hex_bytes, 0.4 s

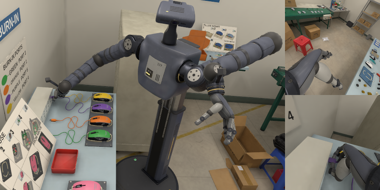R -447 961 1361, -45 89 0, 0 0 100, 4, tips 15 34 105, 18 61 109, 6 45 62, -11 43 56, -22 42 51. L 319 525 659, -46 66 -59, -88 -24 42, 96, tips 15 12 123, 21 -106 124, 4 -106 125, -13 -107 122, -28 -104 102. Base. Camera 991, 7 53 85, 99 -14 0

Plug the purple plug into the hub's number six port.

7B081F7E3800800800F0C7B36B88C47B295E8FA800800800800800800800800800800800800800800800000800800800800800800800800800800800800800800800802800803
